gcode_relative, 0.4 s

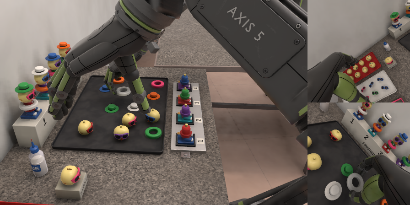R 562 -155 64, -1 0 -100, 96 29 -1, 42, tips 15 18 124, 24 75 125, 6 75 125, -10 41 57, -22 41 52. L 498 308 302, 0 0 -100, -100 0 0, 96, tips 15 12 123, 21 -106 124, 4 -106 125, -13 -107 122, -28 -104 102. Base. Camera 398 653 530, 7 -84 -54, -100 -8 0

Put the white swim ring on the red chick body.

T1 G91 G1 X-58.0 Y52.6 Z21.4 A0.1 B-0.2 C4.2 S27.3
T1 M100 (ring) -0.8 1.4 -1.4
T1 M100 (little) -0.4 1.0 -0.9
T2 G91 G1 X-0.4 Y0.0 Z0.2
